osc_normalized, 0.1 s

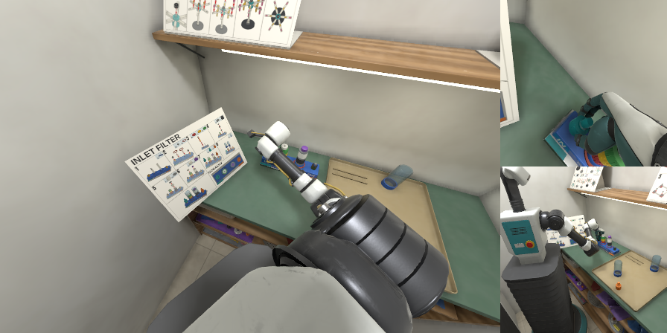R 460 -495 74, 0 1 -100, 72 -70 0, 26, tips 13 27 124, 24 68 125, 7 68 125, -10 43 56, -22 42 51. Base. Head -38 50. Camera 58 -52 669, 50 -39 -77, -62 -79 1

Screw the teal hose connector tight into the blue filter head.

[0.000, 0.000, 0.000, -0.002, -0.003, -0.232, 0.77, 0.011, 0.000, -0.005, 0.000, 0.000, 0.000, 0.000, 0.000, 0.000, 0.000, 0.000, 0.000, 0.000, 0.000, 0.000, 0.000, 0.000, 0.000, 0.000, 0.000]
